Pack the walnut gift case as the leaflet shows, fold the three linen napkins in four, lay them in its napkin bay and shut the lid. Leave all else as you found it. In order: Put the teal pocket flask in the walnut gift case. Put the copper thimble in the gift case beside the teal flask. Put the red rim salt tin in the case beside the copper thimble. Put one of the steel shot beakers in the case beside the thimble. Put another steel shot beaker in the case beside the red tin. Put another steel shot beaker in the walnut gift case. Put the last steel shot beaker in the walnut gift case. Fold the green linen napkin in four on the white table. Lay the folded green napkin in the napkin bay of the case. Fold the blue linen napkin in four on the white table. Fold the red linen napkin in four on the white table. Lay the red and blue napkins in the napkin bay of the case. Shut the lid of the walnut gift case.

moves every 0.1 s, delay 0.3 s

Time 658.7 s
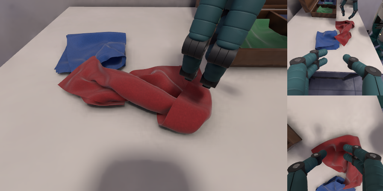C549 R523522291500600501444500417037t500472645i512526646m488527646e587426285 L427501312582558499498500400034t500526646i512475646m488475647e366452241 E500549

L500500500
R500500500
R500503500
R500505500
R500507500
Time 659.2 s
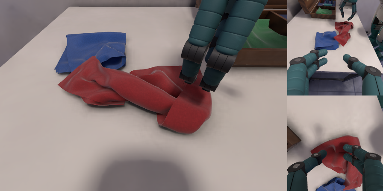C549 R523522291500600501444500417037t500472645i512526646m488527646e587426286 L427501312582557499498500400034t500526646i512475646m488475647e366452241 E500549

R499509500
R499510500
R499509500
R499509500
